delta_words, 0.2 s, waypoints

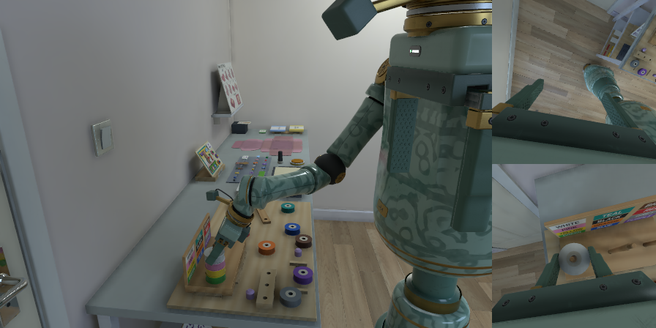R -97 500 779, -52 85 8, 15 0 99, 52. L 152 111 273, 0 100 0, 1 0 100, 110. Base. Camera 611, -1 31 95, 100 3 0

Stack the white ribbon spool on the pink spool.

R right 0 tipaway 0 open 11 L right 0
